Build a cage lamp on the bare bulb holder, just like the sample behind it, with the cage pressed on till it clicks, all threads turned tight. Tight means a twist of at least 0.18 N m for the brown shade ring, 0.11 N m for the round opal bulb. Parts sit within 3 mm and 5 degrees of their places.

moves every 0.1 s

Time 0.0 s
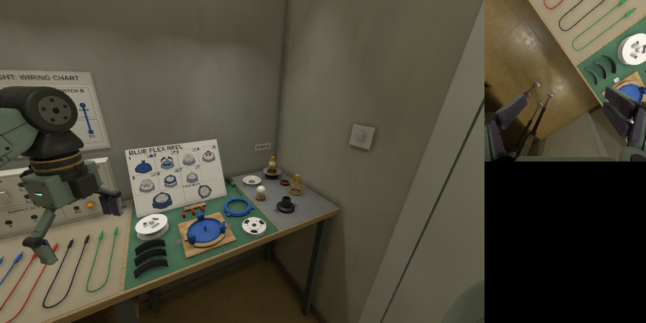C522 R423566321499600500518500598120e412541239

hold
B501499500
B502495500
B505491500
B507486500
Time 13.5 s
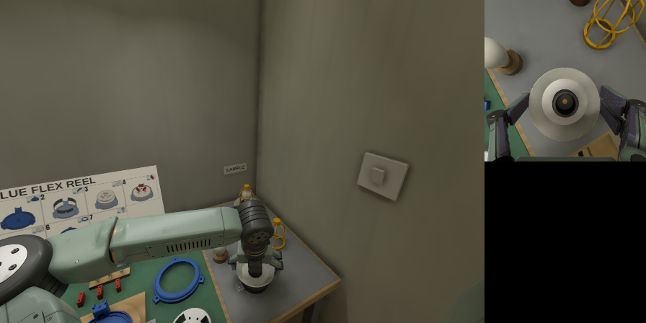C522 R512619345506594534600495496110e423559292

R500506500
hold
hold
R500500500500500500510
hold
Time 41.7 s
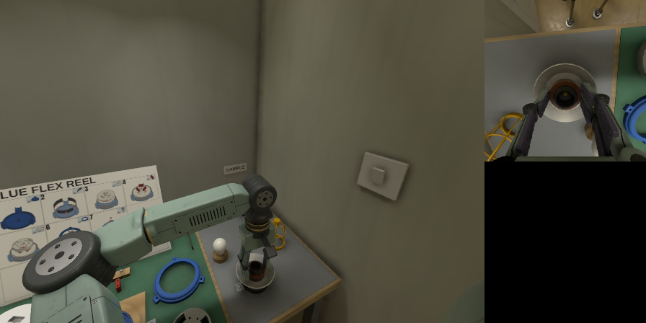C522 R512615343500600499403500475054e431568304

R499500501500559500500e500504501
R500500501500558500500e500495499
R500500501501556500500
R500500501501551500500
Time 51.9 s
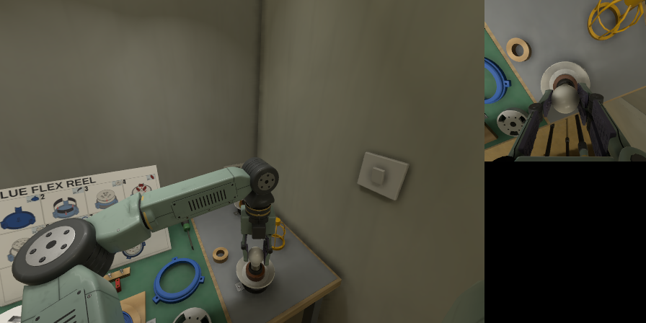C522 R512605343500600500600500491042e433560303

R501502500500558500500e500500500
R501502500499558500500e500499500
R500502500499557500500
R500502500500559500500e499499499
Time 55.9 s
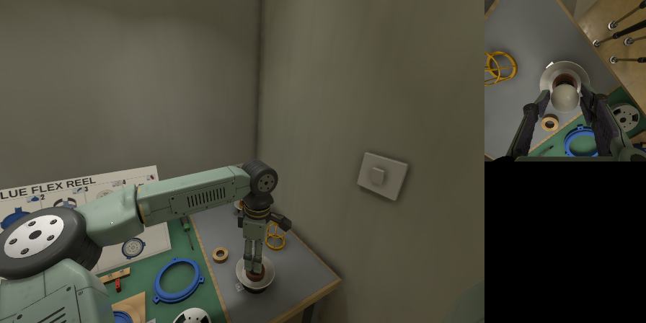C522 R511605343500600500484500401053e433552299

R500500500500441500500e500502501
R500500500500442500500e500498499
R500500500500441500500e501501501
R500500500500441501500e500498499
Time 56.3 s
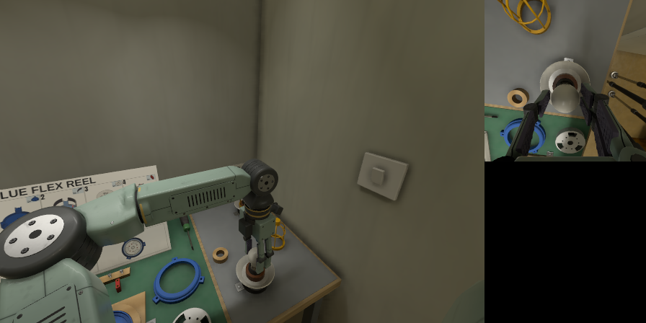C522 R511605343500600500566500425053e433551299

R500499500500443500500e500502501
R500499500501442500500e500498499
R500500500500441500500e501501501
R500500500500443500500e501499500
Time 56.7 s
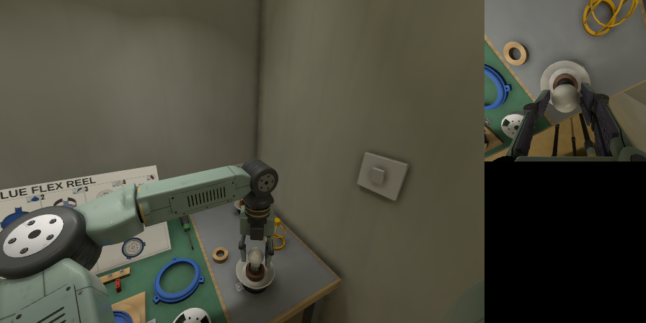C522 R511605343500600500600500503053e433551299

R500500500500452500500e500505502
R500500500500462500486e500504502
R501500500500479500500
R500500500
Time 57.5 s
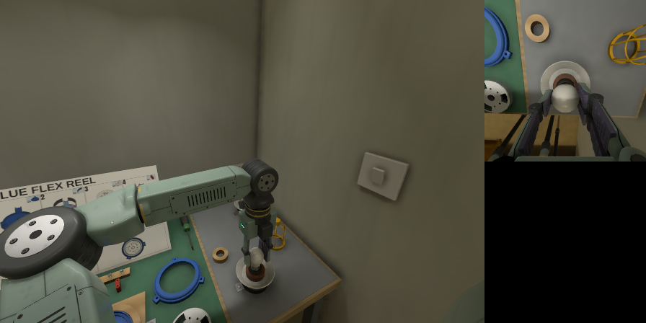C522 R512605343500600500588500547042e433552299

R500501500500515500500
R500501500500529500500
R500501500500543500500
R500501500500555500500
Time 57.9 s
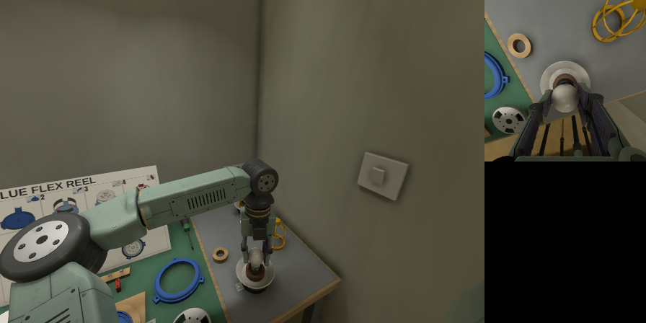C522 R511605343500600500600500498042e433556301

R500501500500558500500e500523509
R500501500500558500500e501509504
R500501500499559500500e501503502
R500501500500558500500e500500500
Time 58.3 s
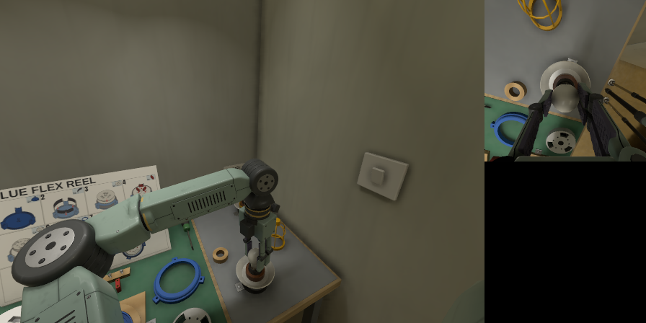C522 R511605343500600500561500421042e432561303

R500501500500558500500e500500500
R500501500500558500500e500503501
R501501500500559500500e501498500
R500501500499559500500
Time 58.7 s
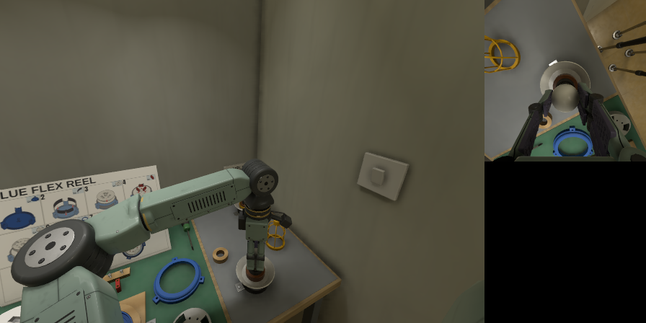C522 R512606343500600500478500403042e432561302

R500501500500559500500e500498499
R500501500500557500500
R500501500500558500500e501498500
R500501500500559500500e501498500
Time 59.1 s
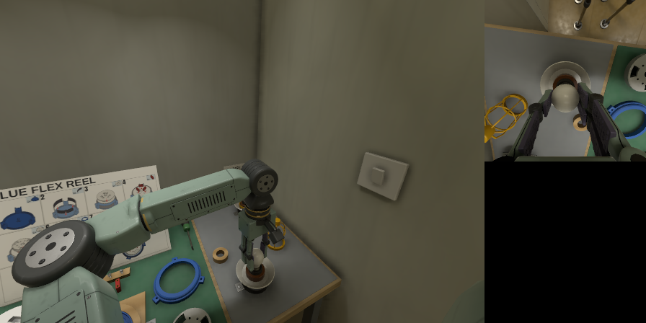C522 R512606343500600500411500455042e432561303

R500501499500559500500e500500500
R500501500500559500500e501499500
R500501500500559500500
R500501500500557500500
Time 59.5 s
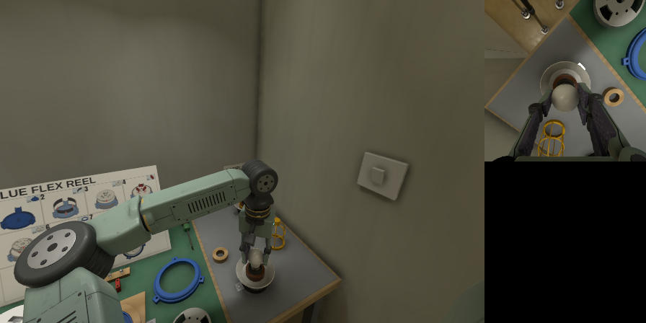C522 R511606343500600500408500540042e432562303

R500501500500548500500
R500501500500538500500
R500501500500521500500
R500501500500507500500
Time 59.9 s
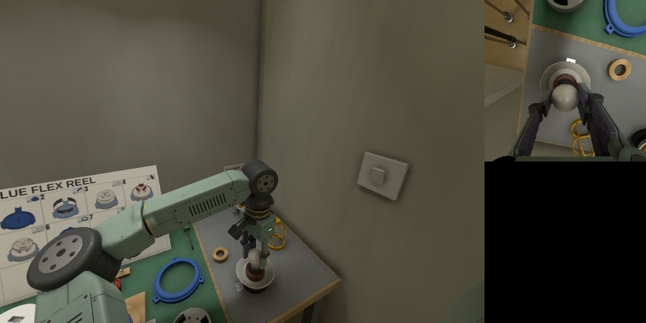C522 R512606343500600500435500576042e433567305

hold
hold
R500501500500499500511
hold
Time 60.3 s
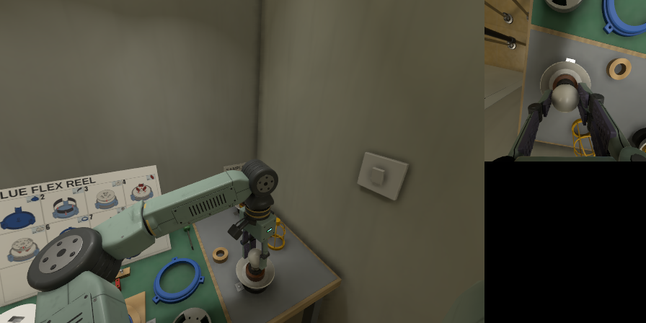C522 R512606343500600500436500577046e433567305

R500500500
hold
R500499500500498500500
R500500500500485500500e499491497
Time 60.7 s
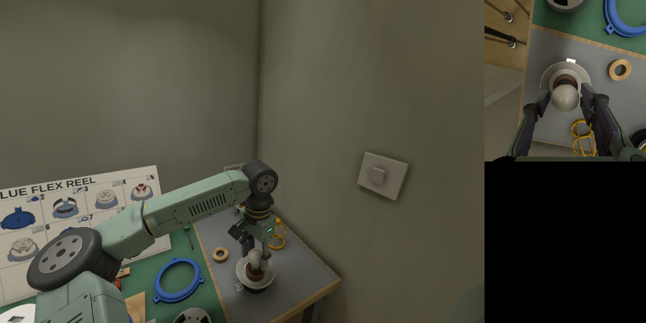C522 R512606343500600500435500576053e433567305

R500500500500470500500e499474491
R500500500500456500500e499468488
R500500500500447500500
R500500500500442500500e500487495
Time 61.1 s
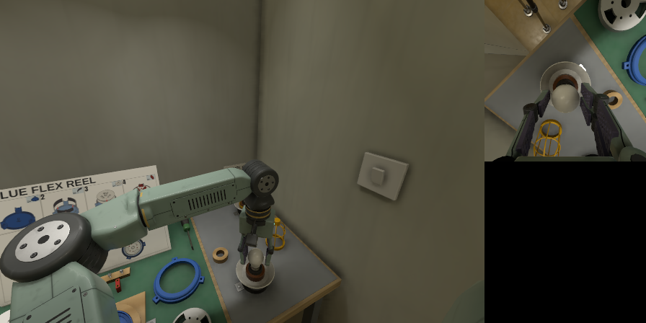C522 R512606343500600500401500514053e433556301

R500500500500442500500
R500499500500442500500
R500499500500442500500e501489495
R500500500500440500500e499503500
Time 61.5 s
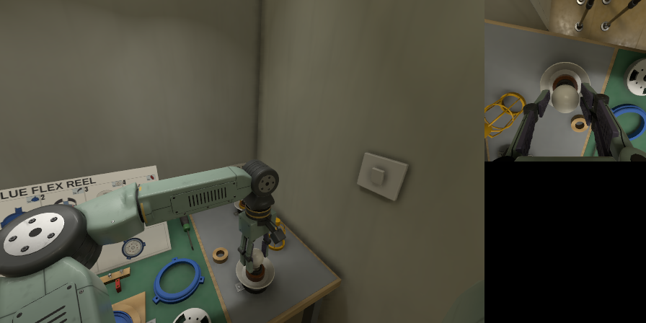C522 R512606343500600500427500432053e433550299

R499500501500441500500e499505501
R500500501501442500500e499504501
R500500500501441500500e499501500
R500501499500443500500e499501500
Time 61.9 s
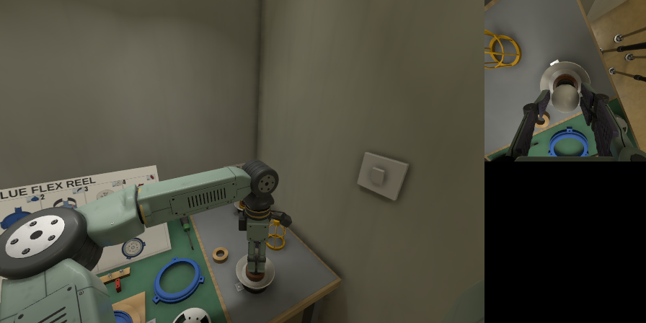C522 R511606343500600500506500400053e433552299

R500500500500442500500e500498499
R500500500500441500500e500500500
R500500500500441500500e500499500
R500500500500443500500e500501501
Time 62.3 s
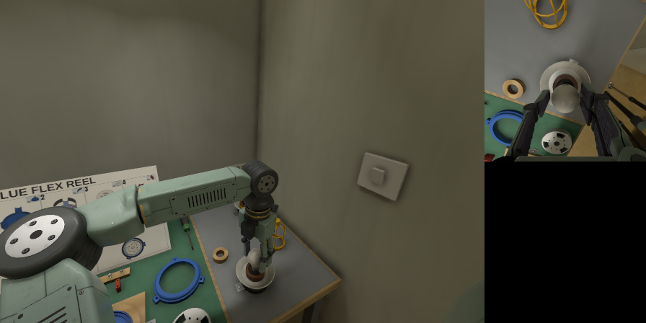C522 R511606343500600500581500442053e433552299

R500500500500442500500e501499500
R500500500500442500500e500501500
R500500500500443500500e501497499
R500500500500451500500e500502501
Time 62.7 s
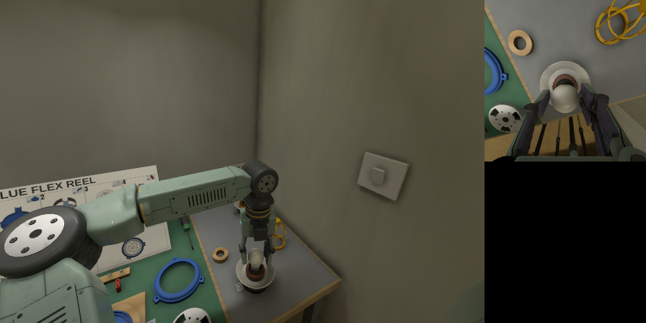C522 R512606343500600500597500522053e433551299

R500500500500462500486e499503501
R500500500500479500500
R500500500500493500500
hold
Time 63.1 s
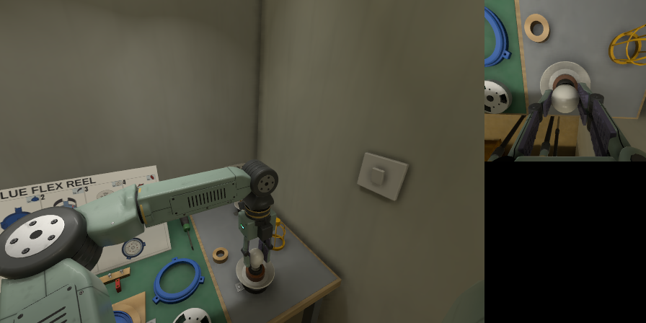C522 R511606343500600500588500548042e433552299

R500500500500503500500
R500500500500515500500
R500500500500530500496
R500500500500544500500
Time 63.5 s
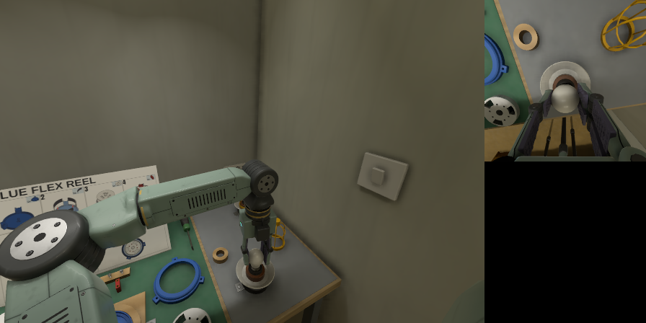C522 R511606343500600500598500518042e433554300

R500500500500554500500
R500500500500557500500e499522508
R500500499500558500500e501512505
R500500500500558500500e500503501
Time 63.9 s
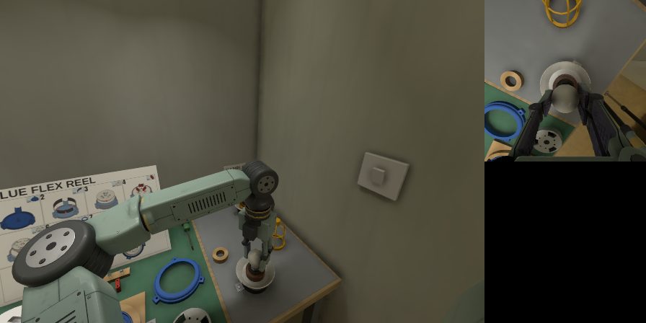C522 R512606343500600500578500437042e432561302

R500500500499559500500e500502501
R500500500499559500500e501498500
R500500499500559500500
R500500500500559500500e500498499
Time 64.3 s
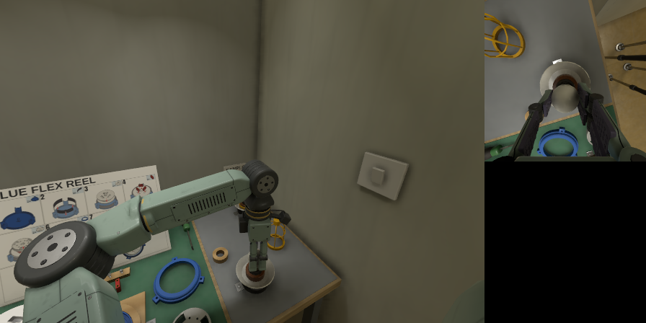C522 R512606343500600500500500400042e432562303

R500500500499558500500
R500500500500559500500e500497499
R500500500500558500500e500497499
R500500500500558500500e500499500
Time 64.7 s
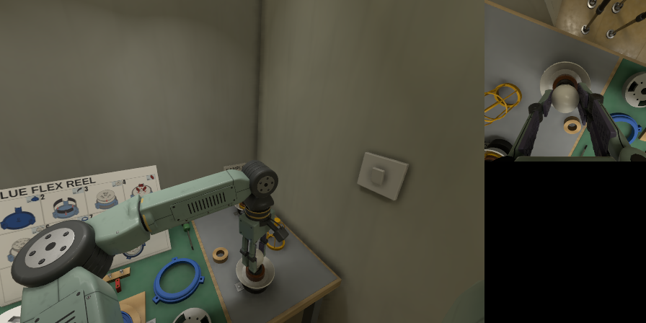C522 R512606343500600500430500428042e432561302

R500500500500559500500e500500500
R500500500500559500500e501502501
R500500500500559500500e501496499
R500500500500558500500
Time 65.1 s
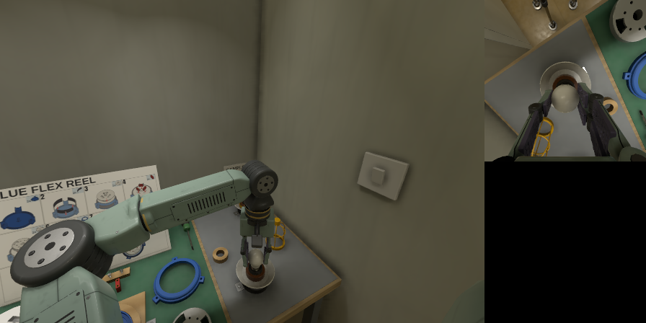C522 R512606343500600500402500519042e432561302

R500501500500557500500
R500500500500549500500
R500500500500537500500
R500500500500522500500
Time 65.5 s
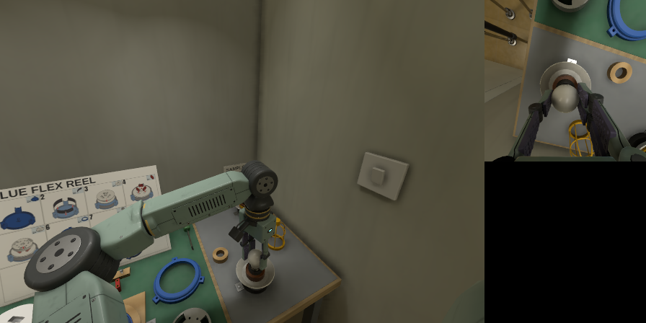C522 R511606343500600500432500573042e433566304

hold
hold
R500500500500500500511
hold
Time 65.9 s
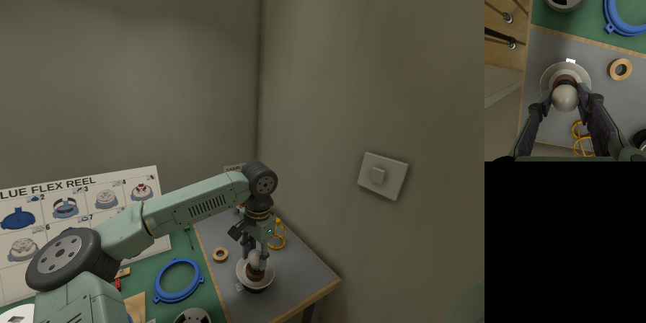C522 R511606343500600500436500577045e433567304

hold
hold
R500500500500497500500
R500500500500485500500
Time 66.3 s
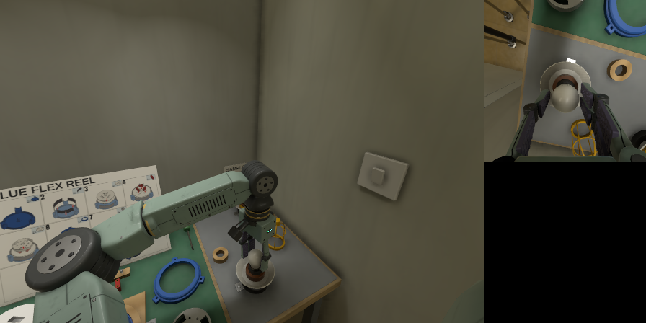C522 R511606343500600500433500574053e433567304

R500500500500471500500
R500500500500457500500
R500500500500446500500
R500500500500442500500
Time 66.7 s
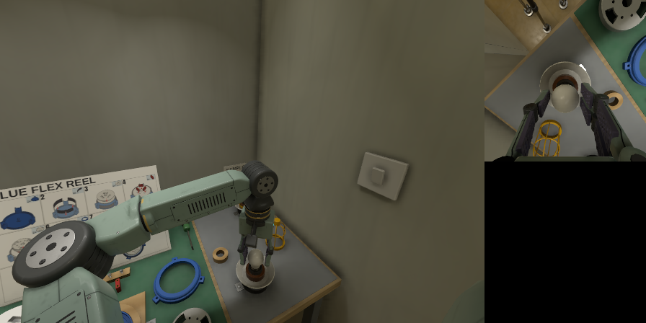C522 R511607343500600500401500514053e432561303

R500500500500442500500e501478492
R500500500500442500500
R500500500500442500500
R500499500500441500500e500493497
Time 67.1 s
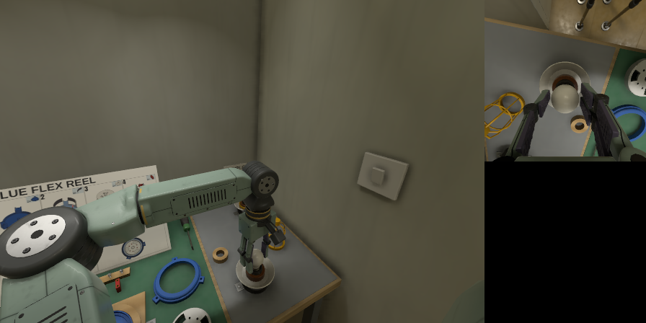C522 R511607343499600500427500432053e433552299

R500499500500442500500e500497499
R500500500500442500500e500502501
R500500500500442500500e500499499
R500500500501441500500e499503500
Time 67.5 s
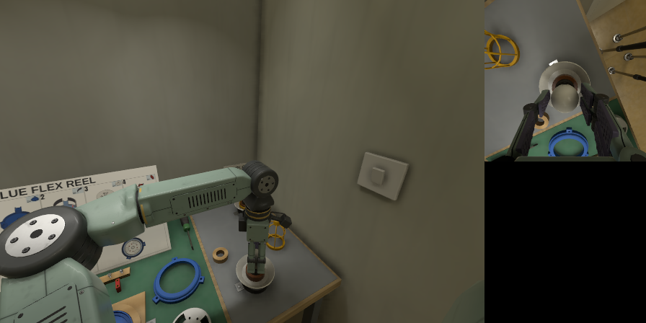C522 R512606343500600499495499400053e433551299

R500500500501442500500
R501500500500442500500e500501501
R500500500500442500500e500501501
R500500500500441500500e499504501
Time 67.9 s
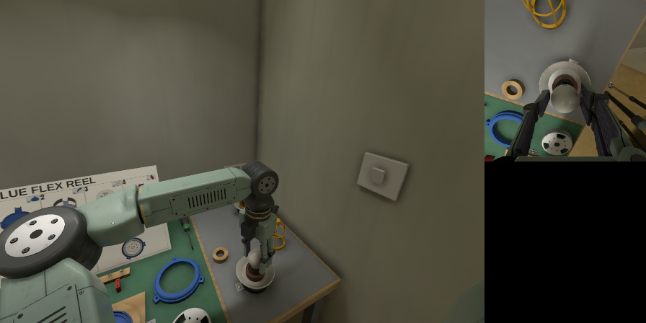C522 R512607343500600500581500441053e433552299

R499500500500441500500e500498499
R500500500500442500500e500502501
R500500500500443500500
R501500500500451500500e500500500
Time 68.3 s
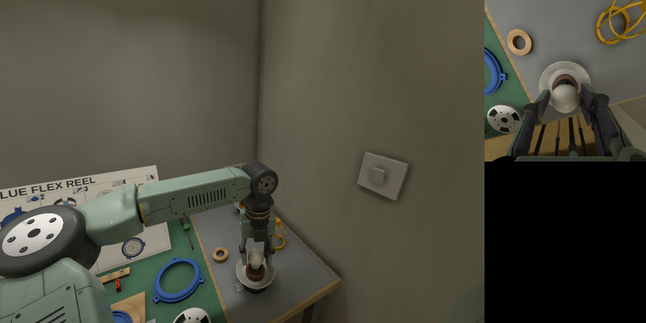C522 R511606343500600500597500523053e433551298

R500500500500463500486e499507503
R500500500500479500500
hold
R500500500
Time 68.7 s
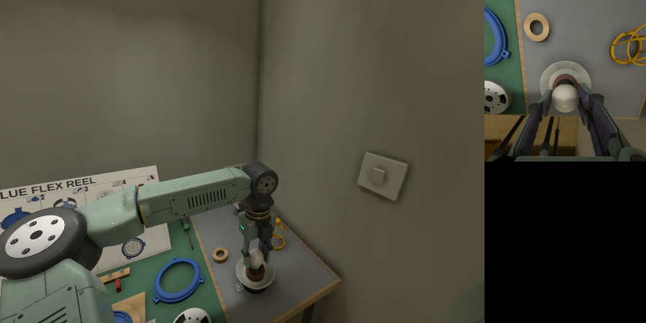C522 R511606343500600500588500548043e433552299

hold
hold
R500501500500503500496
R500501500500515500500
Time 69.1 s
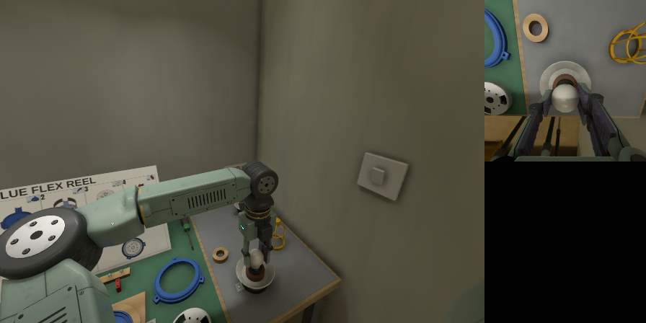C522 R511606343500600500590500544042e433552299

R500501500500529500500
R500501500500544500500
R500501500500554500500e500522509
R500501500500558500500
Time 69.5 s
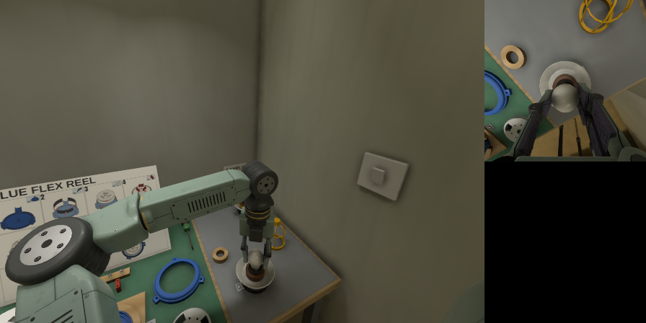C522 R511606343500600500597500476042e432559302

R500501500500558500500e500511504
R501501500500559500500e501501501
R500501500499559500500e501501501
R500501500499558500500e500499500
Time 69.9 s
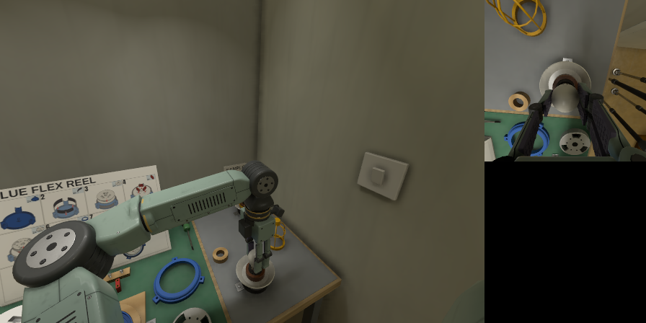C522 R511607343500600500543500410042e432561303

R500501500500558500500
R500501500500559500500e500498499
R500501500499558500500
R500501500500559500500e500497499
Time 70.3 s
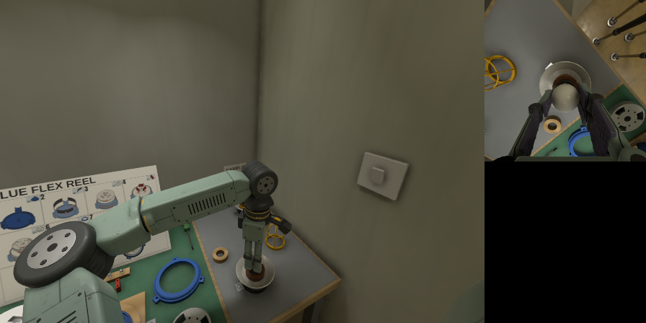C522 R511607343500600500457500410042e432562303

R500501500500558500500e500497499
R500501500500557500500e500500500
R500501500500559500500e501499500
R500501500500559500500
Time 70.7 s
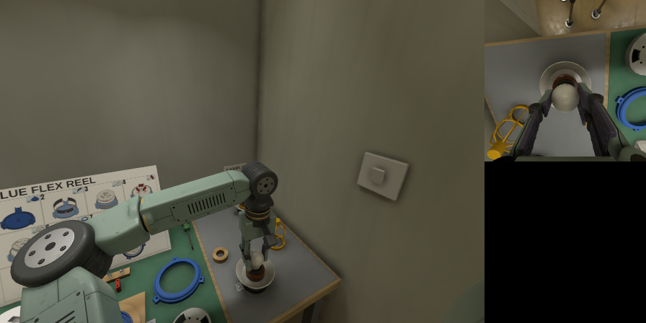C522 R511607343500600500403500475042e432561302

R500501500500558500500e500500500
R500501500500559500500e501498500
R500501500500558500500
R500501500500550500500
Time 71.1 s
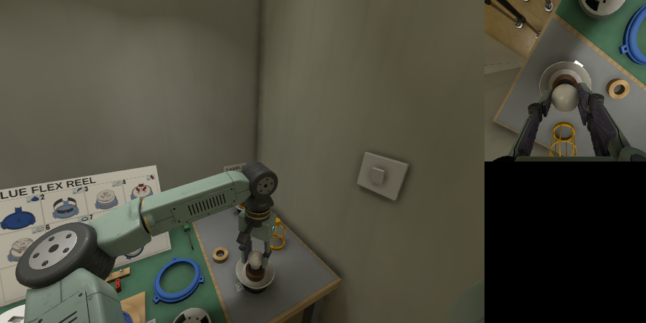C522 R511607343500600500418500557043e432563303

R500501500500539500500
R500500500500522500500
R500500500500508500500
hold
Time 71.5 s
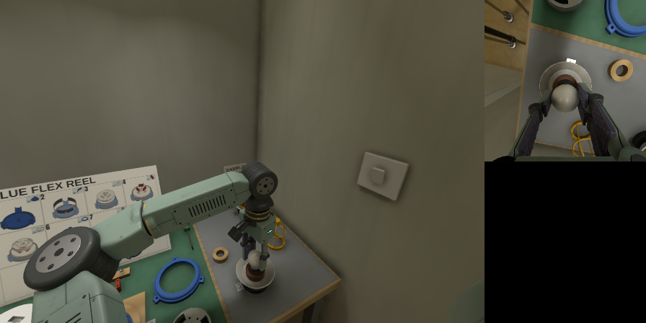C522 R511607343500600500435500576042e432566304

hold
R500500500500502500514
hold
hold
hold
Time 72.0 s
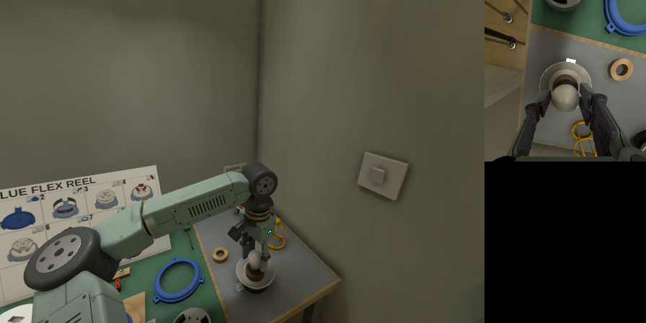C522 R511607343500600500436500577053e432566304

hold
hold
R500498500500498500500
R500493500500494500500
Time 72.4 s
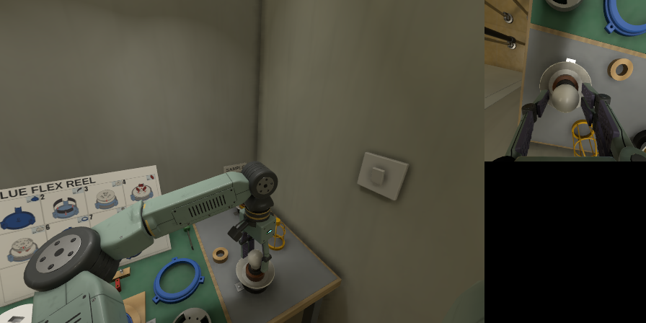C522 R512607343500600500436500577056e432566304

R500483500500486500500
R500473500500474500500
R506470510500462500497
R516475527500453500500
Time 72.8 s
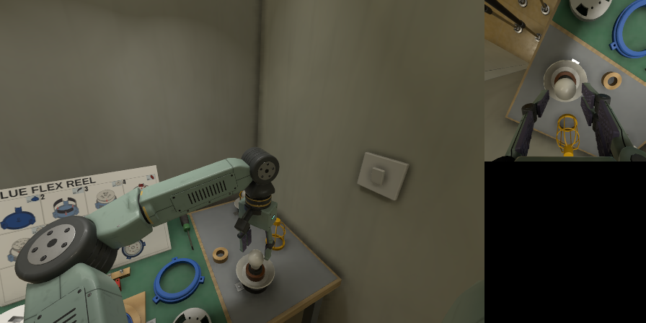C522 R512597345500600500412500548055e435558304

R525484540500447500495
R527492544500447501500
R527497545500447500500
R527501545501447500500
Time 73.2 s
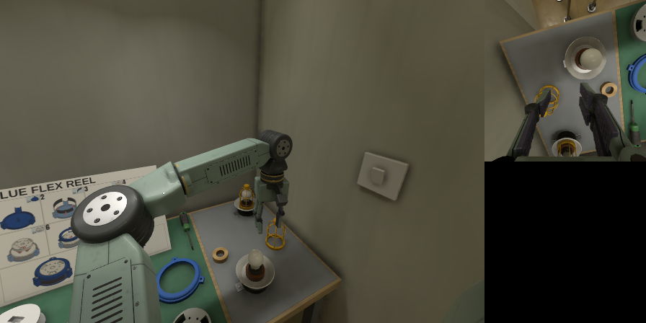C522 R523592363500600499405499470050e452548312

R524505541501453500496
R520508532502462500500
R513508522502473500500
R506507511501486500500
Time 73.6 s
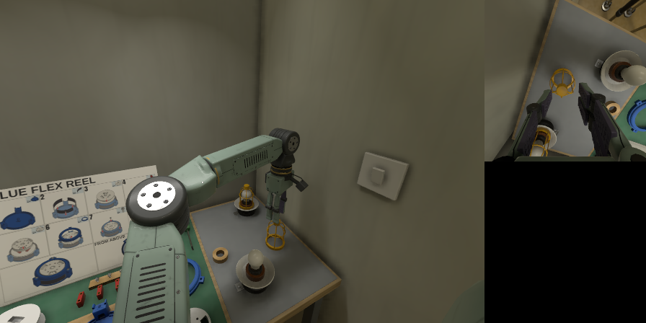C522 R532594377500600499437499422046e466548317

R502505504501494500500
R501503501501498500500
hold
hold
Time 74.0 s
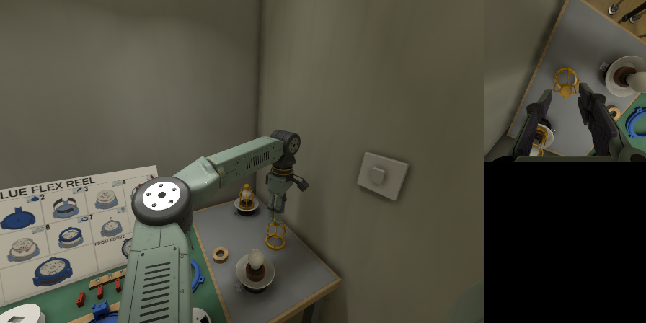C522 R533595378500600500442500418046e467548318

R499504499
R499507499
R499511500
R500512500
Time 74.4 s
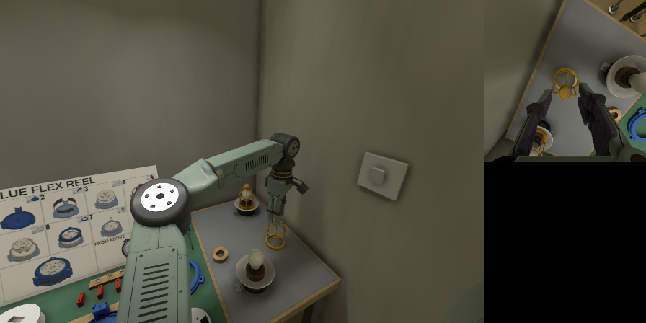C522 R532598378500600500442500419046e466549318

R500511500
R500508500
hold
hold
